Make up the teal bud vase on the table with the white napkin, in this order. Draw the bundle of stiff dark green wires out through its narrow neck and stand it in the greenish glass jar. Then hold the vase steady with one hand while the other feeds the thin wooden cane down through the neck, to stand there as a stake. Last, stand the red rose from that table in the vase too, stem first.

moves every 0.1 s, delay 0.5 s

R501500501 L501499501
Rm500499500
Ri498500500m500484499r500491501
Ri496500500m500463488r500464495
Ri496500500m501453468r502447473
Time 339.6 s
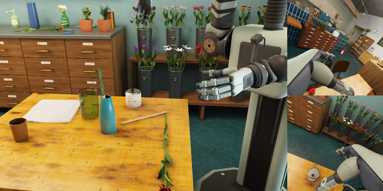C524 R490532523460592501533513593081t513490603i518589604m503590605r489590602e572485494 L536555402407514535535495594081t513510603i518411604m503411605r489410602e640512379

Ri497500500m502465463r502457456
Rm501485473r502481464
Rr501496482
Rm500499494r500499494
Rr500500495
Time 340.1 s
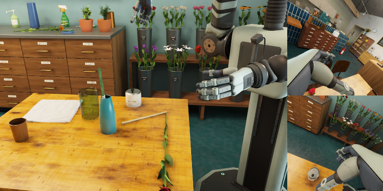C524 R490532523460592502533513593073t513490603i515589604m503561599r489565601e572485494 L536555402407514535535495594081t513510603i518411604m503411605r489410602e640512379

R497501499500498500500t500503501i500497501
R491504496500495501500t500507501i500493501r500501498
R484508492500491502500t500509499i500491498
R478511487500486502500t500510494i500490493
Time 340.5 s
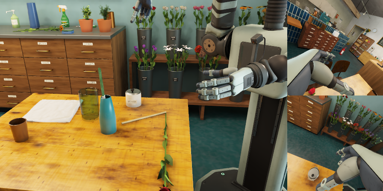C524 R490532523460592502533513593061t513489603i513589604m505537566r492533560e572485494 L536555401407514535535495594081t513510603i518411604m503411605r489410602e640512379

R477513485500483502500t500511489i500491489
R478514484500482503500t500511488i500491489e495499505
R480514484500482503500t500510491i500491493e497500501
R483513483500482503500t500508496i500496498e497500502
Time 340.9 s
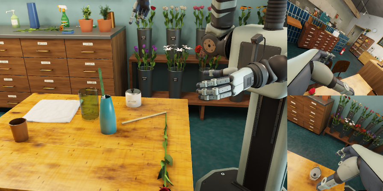C524 R486534521459591499526513596050t513496604i513581605m505536563r491534556e570485496 L536555401407514535535495594081t513510603i518411604m503411605r489410602e640512379

R484513483500481503500i501494499m500500498r500500499e497499503
R486513484500481503500t500501500i500498500m501500500r501500500e496499504
R487513485500482503500t500501499i500497499r501500500e495499505
R488512485500482503500t501512497i502488496m500500499r500500498e494499505
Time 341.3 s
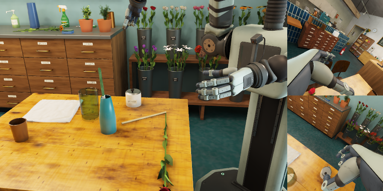C524 R477539514458590489502513599032t513509593i513570593m505536563r491534556e568484498 L536555402407514535535495594081t513510603i518411604m503411605r489410602e640512379

R490512485500481503500t500499500i500499500m499500500r499500500
R490511484500481503500t500499500i500499500
R491511484500482503500t500496501i499505502m500500501r500500501
R492512485500482503500
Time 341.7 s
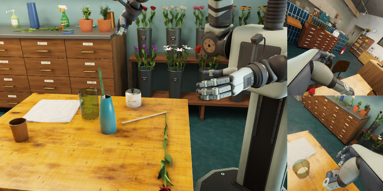C524 R469546505459588477470511595023t513514591i513564592m506536562r492534555e566484500 L536555402407514535535495594081t513510603i518411604m503411605r489410602e640512379

R493512485500482503500
R493511485500482503500i500501500
R493511485500481503500
R494511485500481503500
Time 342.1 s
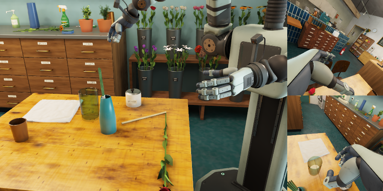C524 R464551498463587467447509584019t513517590i514560591m505536562r491534555e564483503 L536555402407514535535495594081t513510603i518411604m503411605r489410602e640512378

R495511484500482503500
R495510484500482503500
R496509486500484503500
R497508489500486502500
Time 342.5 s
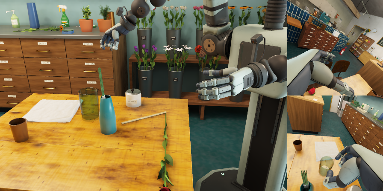C524 R461557490471586457423506563021t513516590i514562592m505536563r492534555e558484508 L536555402407514535535495594081t513510603i518411604m503411605r489410602e640512378

R498506492500489501500
R498503495500493501500
R500501497
R501500499500499501500
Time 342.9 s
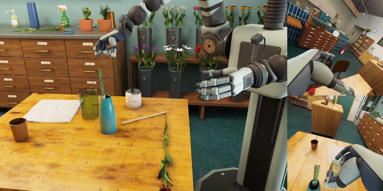C524 R459561483479585452410502543021t513516590i514563592m505536563r492534555e553485511 L536555402407514535535495594081t513510603i518411604m503411605r489410602e640512378

hold
R501499500500500500500
hold
hold
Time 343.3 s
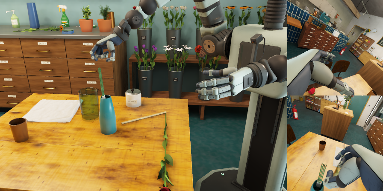C524 R457564480484585449405500530021t513516590i514563592m505536563r492534555e548486514 L535555402407514535535495594081t513510603i518411604m503411605r489410602e640512378

hold
R501499501
R502499501
R502499501
hold
R501499501
hold
R501501500t500502500i500498500
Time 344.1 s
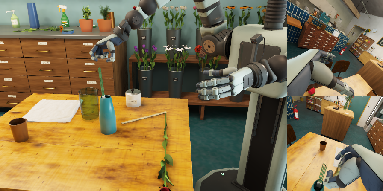C524 R457564479484585449404500529021t513516590i514563592m505536563r492534555e547486514 L536555402407514535535495594081t513510603i518411604m503411605r489410602e640512378

R500508498i500497499m500500499
R498516495500501500500i500499500m500501500
R497520492t501504500i501497500
R497520491t500502500i500498500m500500499
R498516492t501500500i500499500m500499500
R499511494t500499500
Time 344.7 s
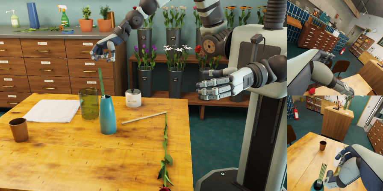C524 R458564479484585449404500529019t513517590i514562591m505536563r492534555e547486513 L536555402407514535535495594081t513510603i518411604m503411605r489410602e640512378

R500506497t500502499i500497499m500500499r500500499 L501499501
Rt500501500i500499500m500501500r500500501
Rt500502500i500498500r500500501
Rt500504499i500496499m500500498r500500498
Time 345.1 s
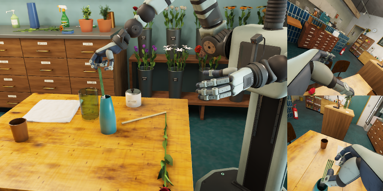C524 R456573475484585450405500530015t514520591i514559591m505537562r492534555e541490509 L535555401407514535535495594081t513510603i518411604m503411605r489410602e640512378

Rt500503500i500497500m500500501r500500499
Rt500504501i500496501r500500501
Rt500503501i500496501r500500501
Ri500496500
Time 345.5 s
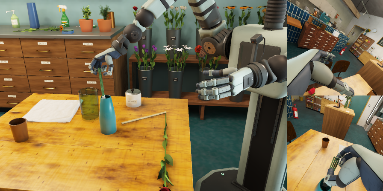C524 R456575474484585449405500530014t514521590i514557591m505537562r492534556e540490508 L535555402407514535535495594081t513510603i518411604m503411605r489410602e640512378

Rt501502500i501495500
Rt500503500i500495500
Ri500495500
Rt500503500i501495500
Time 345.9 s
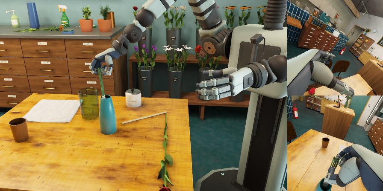C524 R456575474484585449405500530008t514525591i515553592m505537562r492534555e540490508 L535555402407514535535495594081t513510603i518411604m503411605r489410602e640512378

Rt500499499i500499499
Rt501502498i501497498m500500499
Rt501506496i501495496m500500497r500500497
Rt501508496i501493496
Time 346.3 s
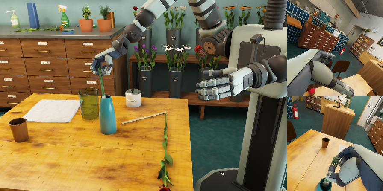C524 R456575474484585449405500530002t514528591i515548592m505537563r492534555e540490508 L535555402407514535535495594081t513510603i518411604m503411605r489410602e640512378

Rm500500497
Rt501508497i502493497m500500497r500500498
Rr500500498
Ri501492496m500500497r500500498
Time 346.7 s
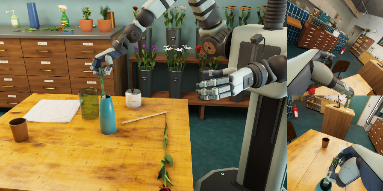C524 R456575474484585449405500530001t515528590i516546591m505537561r492534555e540490508 L535555402407514535535495594081t513510603i518411604m503411605r489410602e640512378

Rt501508496r500500498
hold
R501497500t501509496m500500498r500501498
R501490500
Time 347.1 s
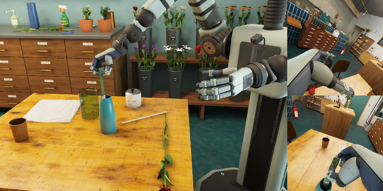C524 R456575474484585449405500530000t515529590i518546592m505537558r492534551e540490508 L535555402407514535535495594081t513510603i518411604m503411605r489410602e640512378

R501481501
R501471501m500501498r500501499
R501462501
R501458501
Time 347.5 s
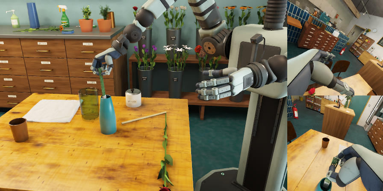C524 R456575474484585449405500530000t515528590i516546592m505537556r492534549e540490508 L535555402407514535535495594081t513510603i518411604m503411605r489410602e640512378

R500458500
R500459500
R500458501
R500458502500501500500
